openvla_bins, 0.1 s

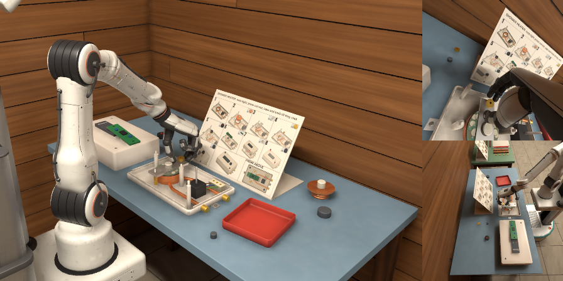R -111 60 1608, -3 91 41, 89 -16 43, 36, tips 20 36 176, 34 94 178, 9 93 178, -14 56 92, -30 55 82. Base. Camera 787, 2 -91 -41

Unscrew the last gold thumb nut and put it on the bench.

128 127 128 127 158 141 64 128 130 128 128 128 128 128 128 128 128 128 128 128 128 129 128 128 128
